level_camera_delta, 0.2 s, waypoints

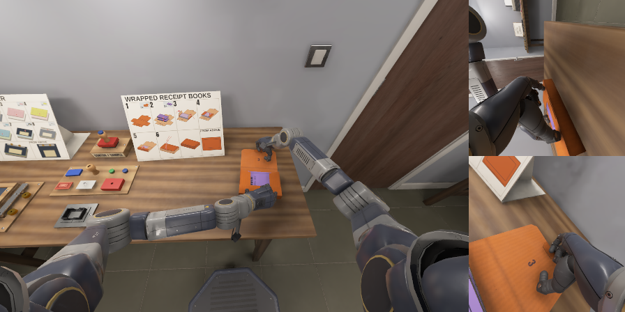R 138 651 550, -6 100 -7, -44 3 90, 27, tips 16 17 106, 16 76 107, 6 44 74, -10 40 66, -21 39 60. L 108 614 324, 9 63 77, -100 2 9, 68, tips 12 10 122, 15 -103 124, 6 -44 74, -10 -40 66, -21 -39 60. Base. Head -4 50. Camera 651, 0 77 64, 100 0 0

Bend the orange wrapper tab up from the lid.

R500496507506501503501t500500500i499502501m500500500r500501500l500500500 L498511500499499503485t508498501i509512504m500500500r500500500l500500500 B500500500
